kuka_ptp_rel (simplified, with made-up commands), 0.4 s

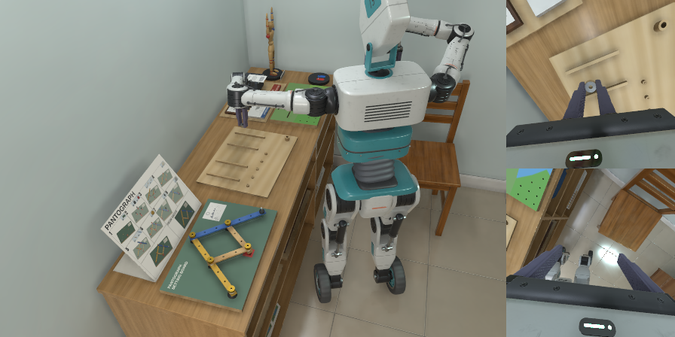R joints 108 37 -88 105 -72 99 -111, 417 -143 331, 0 0 -100, 0 -100 0, 128. L joints 91 73 -107 79 -87 74 -34, 452 525 112, 1 1 -100, -64 -76 -1, 23. Torso joints 391. Base. Camera -1308 528 1344, 75 -1 -66, -9 -99 -8

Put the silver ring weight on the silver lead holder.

L: PTP_REL {A1 -0.40, A2 21.08, A3 1.67, A4 25.83, A5 -7.21, A6 1.46, A7 7.55}
L: GRIP(18.5)
